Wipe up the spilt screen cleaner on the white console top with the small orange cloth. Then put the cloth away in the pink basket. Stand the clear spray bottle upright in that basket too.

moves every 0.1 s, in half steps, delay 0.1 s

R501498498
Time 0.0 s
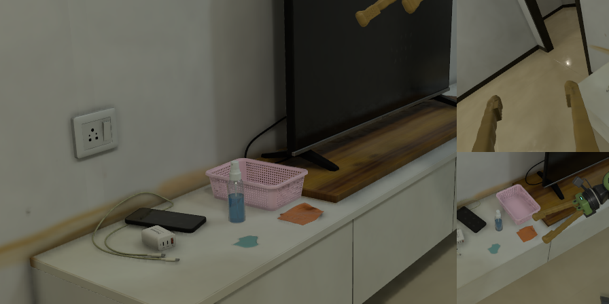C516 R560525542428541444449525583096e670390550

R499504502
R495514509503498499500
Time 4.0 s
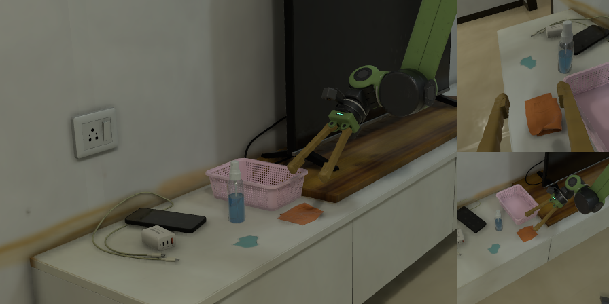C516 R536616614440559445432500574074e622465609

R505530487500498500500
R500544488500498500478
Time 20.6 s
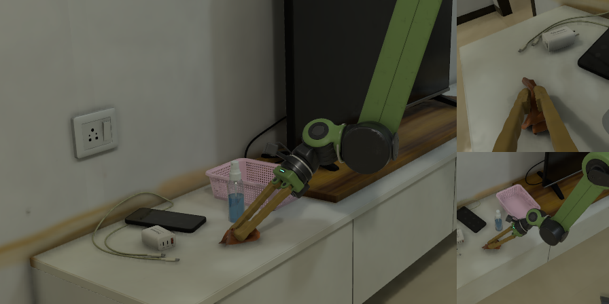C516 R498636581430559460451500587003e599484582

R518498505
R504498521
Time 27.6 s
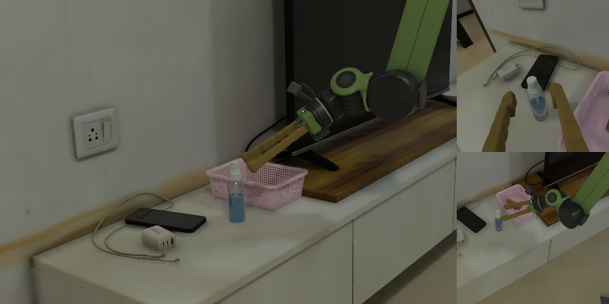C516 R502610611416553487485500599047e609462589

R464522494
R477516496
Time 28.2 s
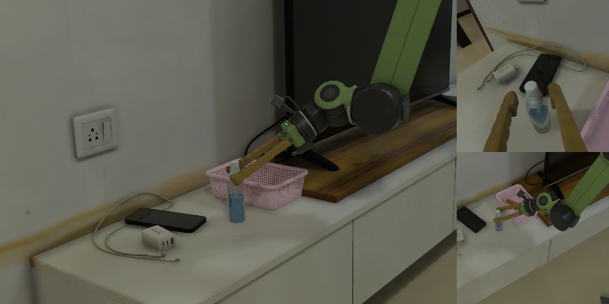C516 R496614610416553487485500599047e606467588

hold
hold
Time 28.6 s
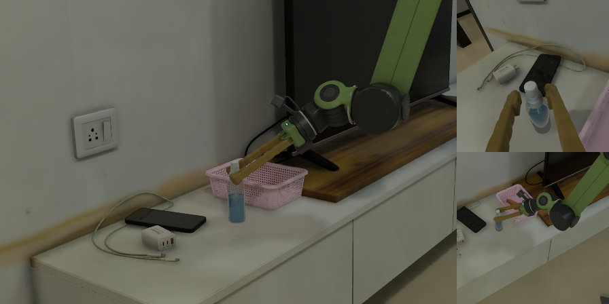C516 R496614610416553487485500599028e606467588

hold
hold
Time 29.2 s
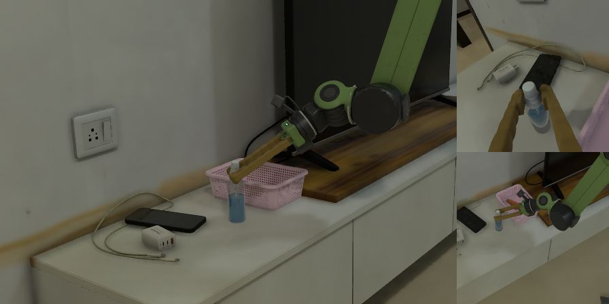C516 R496614610416553487485500599023e606467588

R501470498
R501452498
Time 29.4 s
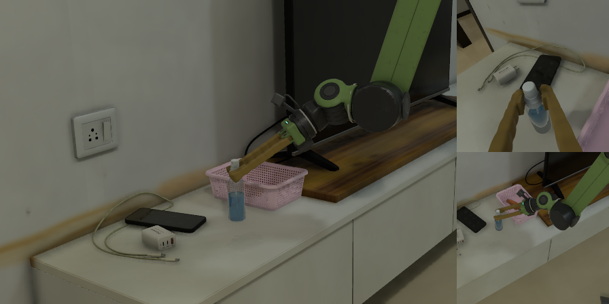C516 R496611610416553487485500599023e607464587

R498442499
R501446498
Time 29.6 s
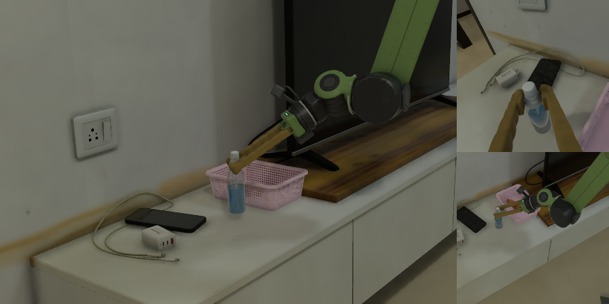C516 R496605610416553487485500599023e609459586

R501462498
R498478499
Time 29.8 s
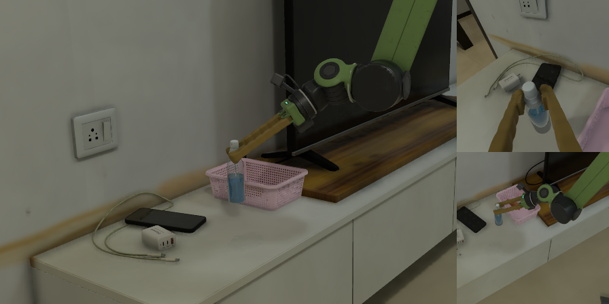C516 R496601610416553487485500599023e610455586

hold
hold
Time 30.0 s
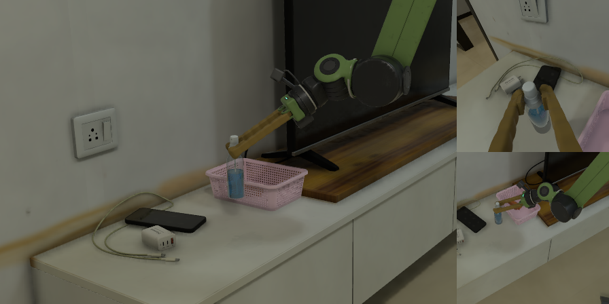C516 R496600610416553487485500599023e611455585

hold
R506492506502502501500
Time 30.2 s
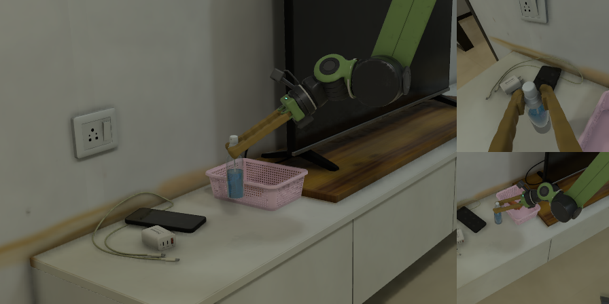C516 R496600610416553487485500599023e610455585

R513482514
R523468529499502502500
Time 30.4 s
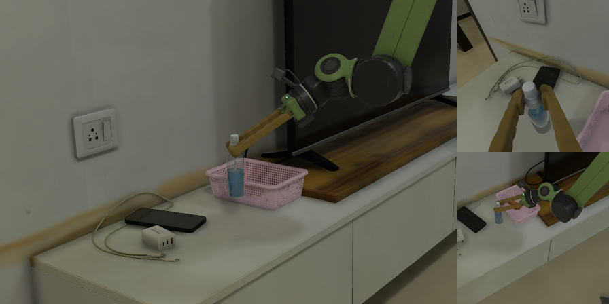C516 R497598612416553488486500599023e612453586

R530460542499502502500
R539460554501502503500
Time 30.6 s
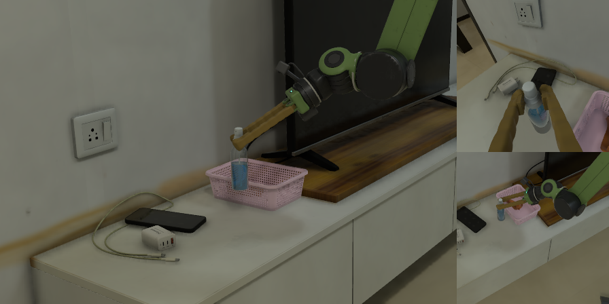C516 R500594617415552488486500599023e615450588

R543468558501504503500
R546488562
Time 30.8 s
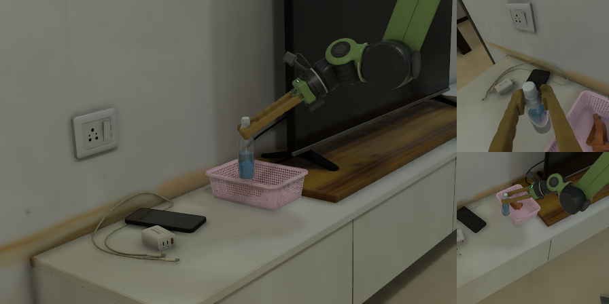C516 R505591623415551489488500599023e618447591

R545510559500504500500
R541532555501504498500
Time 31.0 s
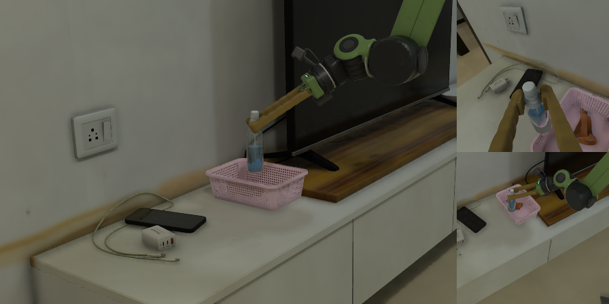C516 R510592630415551490489500599023e621447595

R536548547
R527560538499502497500
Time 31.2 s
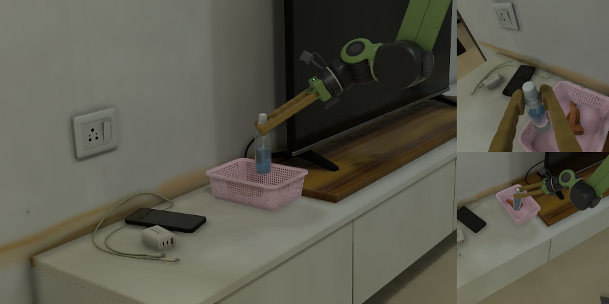C516 R514597635415551491490500599023e621451600

R523562529499502497500
R515558518
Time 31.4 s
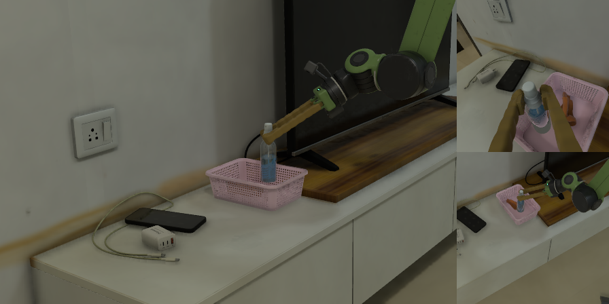C516 R516604638415552492490500600023e621457603

R507548508
R501536503
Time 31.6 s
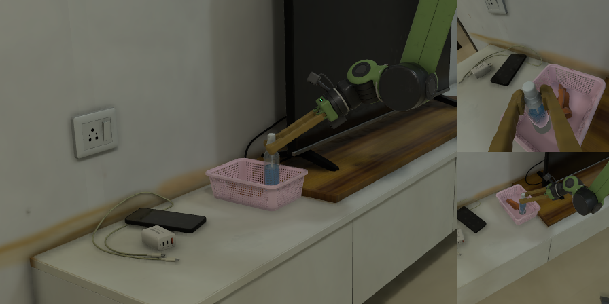C516 R517609640415552492491500600023e620462605

R500526500
R501514498
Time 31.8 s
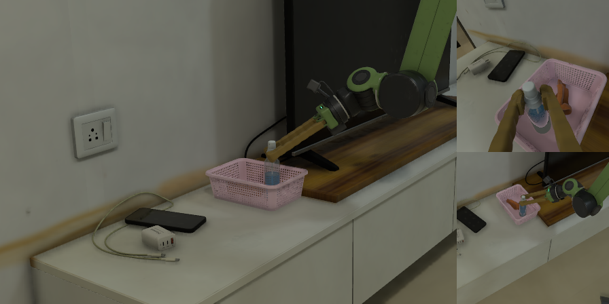C516 R517613640415552492491500600023e619465606

R501506498
hold
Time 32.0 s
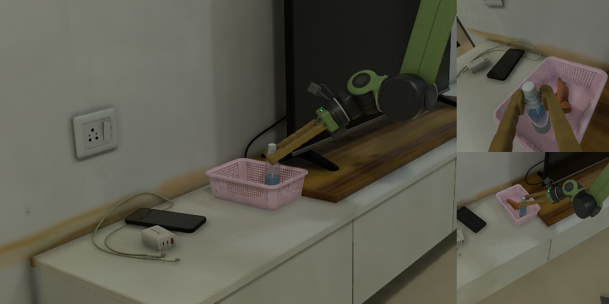C516 R517613640415552492491500600023e619465606

hold
R498504499501500498529
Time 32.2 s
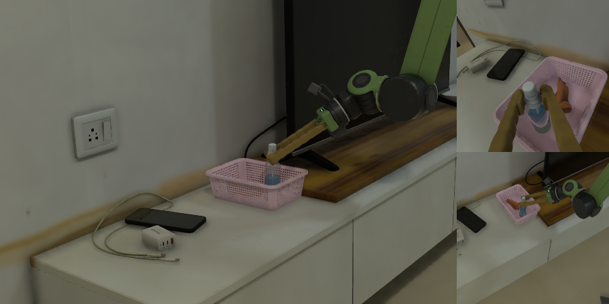C516 R517613640415552492491500600023e619465606

hold
hold
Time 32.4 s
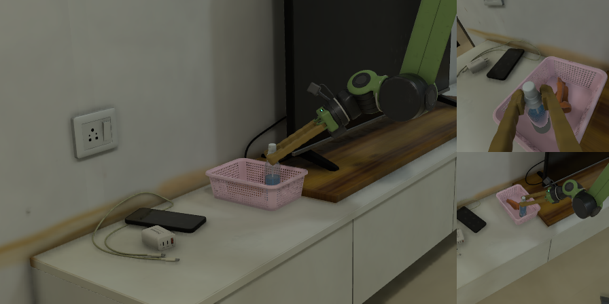C516 R517613640415552492491500600023e619465606

R499502497
hold
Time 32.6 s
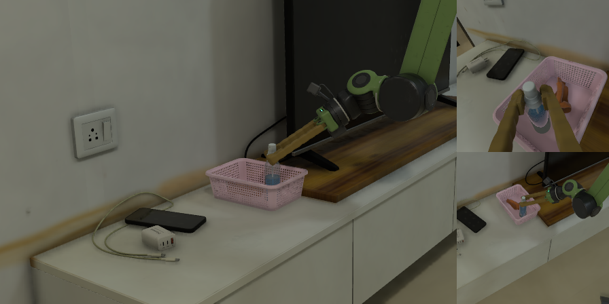C516 R517614640415553492491500600027e619466606

hold
hold
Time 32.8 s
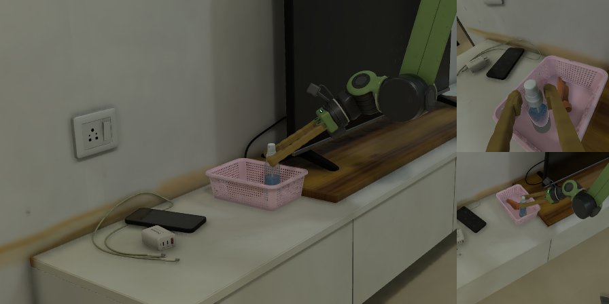C516 R517614640415553492491500600043e619466606

hold
hold
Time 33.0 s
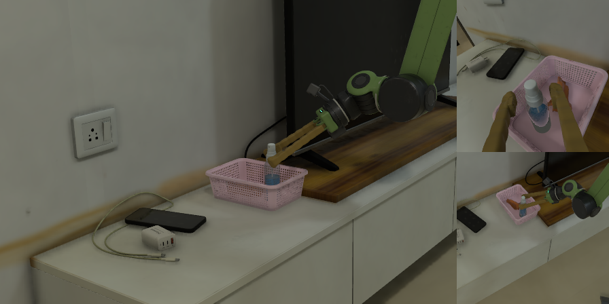C516 R517614640415553492491500600052e619466606

hold
R503496499
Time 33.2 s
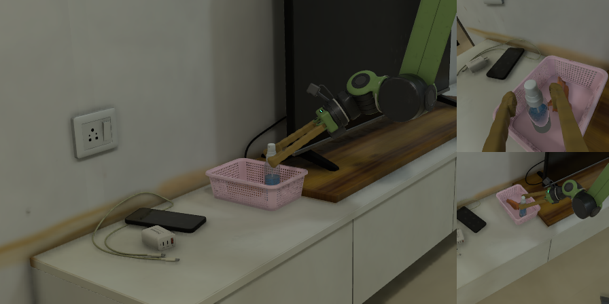C516 R517614640415553492491500600052e619466606

R507492499
R518482501
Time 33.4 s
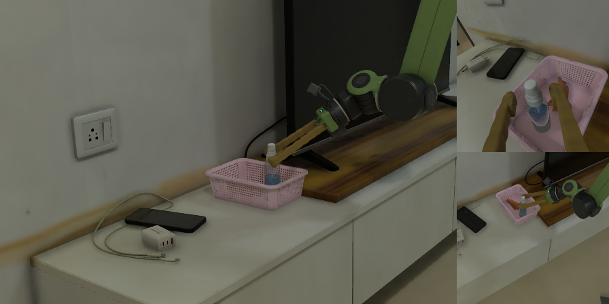C516 R518613640415553492491500600052e619465606

R530470500
R542456503500500500506
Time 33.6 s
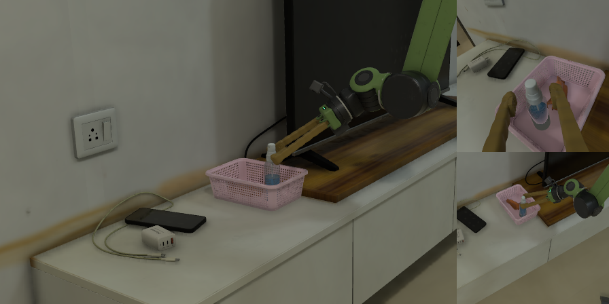C516 R521610640415553492491500600052e621462606

R551448503
R554444505500500500512
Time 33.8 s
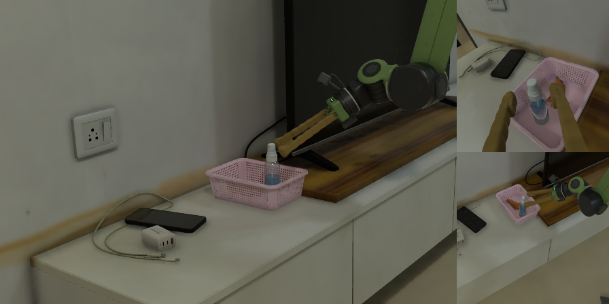C516 R526605641415553492491500600052e625456607

R554444502
R545454502500500500508
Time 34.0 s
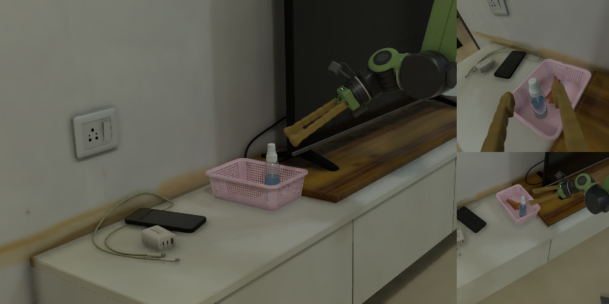C516 R532599641416553492491500600064e629450607

R533468502
R518482501
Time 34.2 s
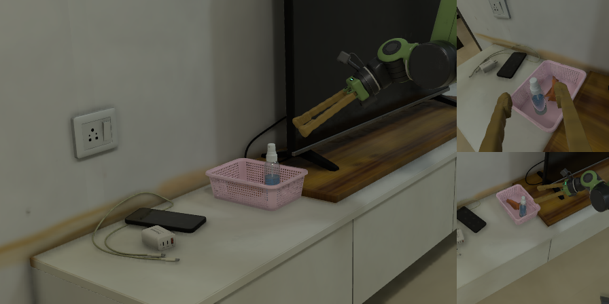C516 R536596642416553492491500600066e631446607

hold
hold
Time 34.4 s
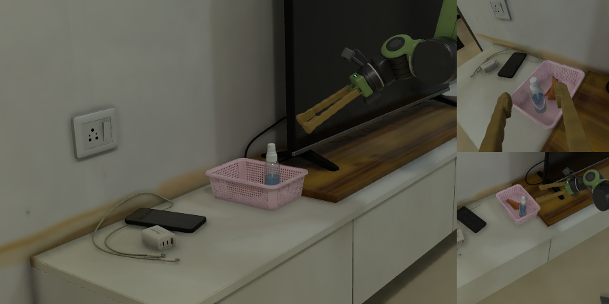C516 R537595642416553492491500600066e632445607

hold
hold
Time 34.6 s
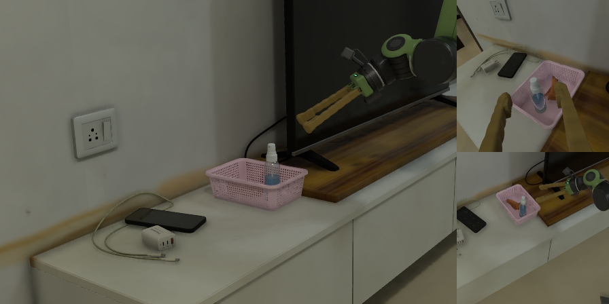C516 R537595642415553492491500600066e632445607

hold
hold
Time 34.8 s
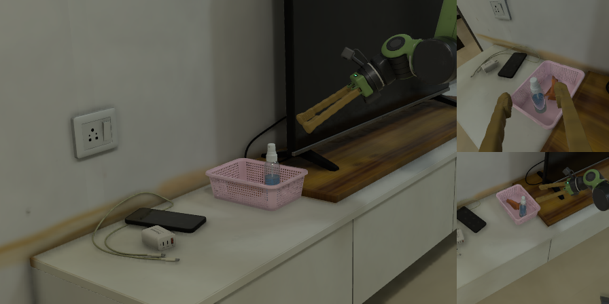C516 R537595642415553492491500600066e632445607

hold
hold
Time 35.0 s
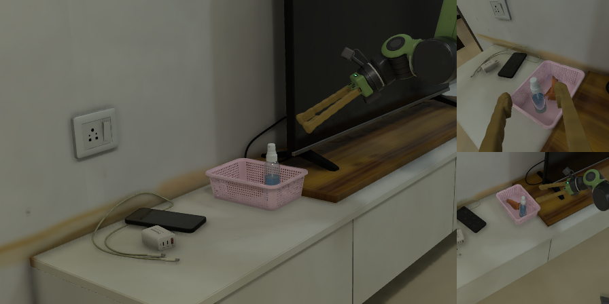C516 R537595642415553492491500600066e632445607

hold
hold
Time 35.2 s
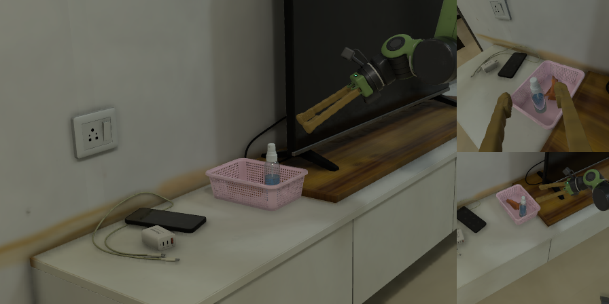C516 R537595642415553492491500600066e632445607

hold
hold
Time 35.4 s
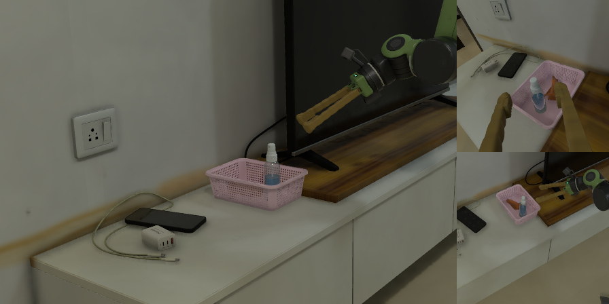C516 R537595642415553492491500600066e632445607

hold
hold
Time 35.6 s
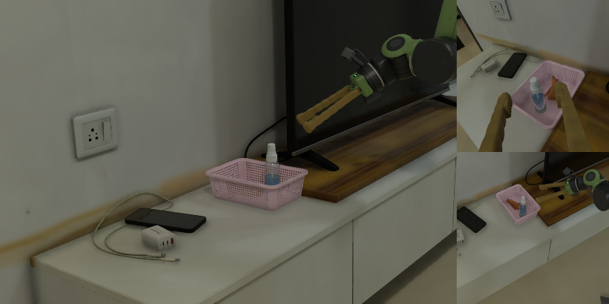C516 R537595642415553492491500600066e632445607

hold
hold
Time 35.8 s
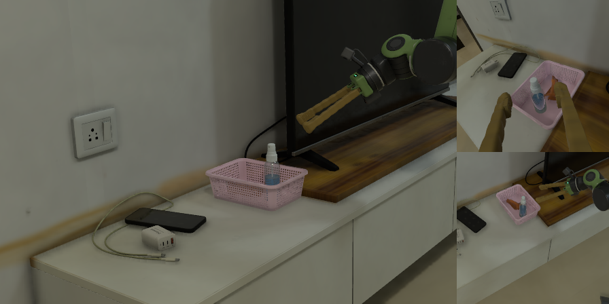C516 R537595642415553492491500600066e632445607

done
